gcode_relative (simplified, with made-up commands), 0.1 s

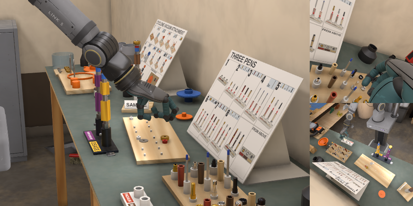R 511 -160 965, 18 19 -97, 81 -58 3, 19, tips 14 17 90, 14 62 91, 6 37 62. Base. Camera 163 -1246 1339, 29 92 -28, 95 -30 -1

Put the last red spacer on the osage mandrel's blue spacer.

G91 G1 X8.0 Y20.0 Z-10.5 A0.0 B0.4 C3.8 S19.6
